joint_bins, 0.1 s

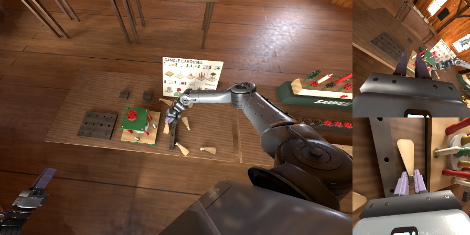R joints 51 38 -89 72 -39 5 146, 488 -152 30, 8 52 -85, 48 73 49, 19. L joints -4 92 -39 99 19 30 -76, 495 443 309, 73 -61 -31, -44 -76 47, 24. Torso joints 526. Base. Head -35 69. Camera 206 -32 873, 30 -21 -93, -57 -82 0

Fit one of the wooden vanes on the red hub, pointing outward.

128 128 128 128 128 128 128 51 128 128 128 128 128 128 128 65 128 128 128 128 128 128
